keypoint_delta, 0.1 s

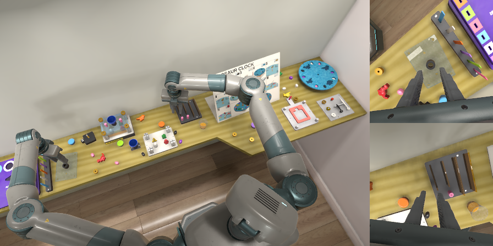R -75 1099 656, 0 100 0, 99 0 -11, 28. L -648 1106 384, 0 100 0, -98 0 18, 42. Base. Camera 2041, -3 88 47, 100 3 0

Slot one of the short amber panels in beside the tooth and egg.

R503502520501500489501500511 L500500500 B500500500
